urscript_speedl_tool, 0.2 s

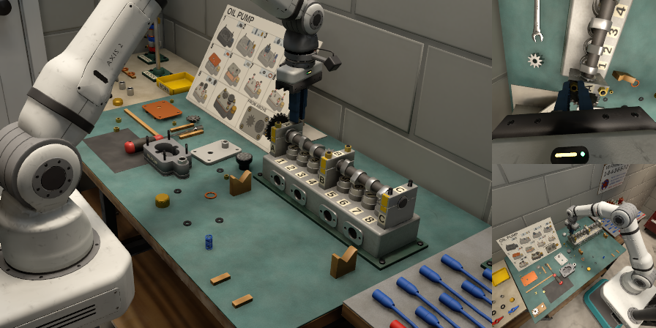R 122 557 1239, 0 100 0, -64 0 -77, 12. Base. Camera 709, 1 48 88, 100 -1 0

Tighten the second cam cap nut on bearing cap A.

speedl(in_tool([0.000, 0.000, 0.000, 0.00, 0.00, 2.17]), a=5)
rq_move(241)
set_base([0.000, 0.000, 0.00])
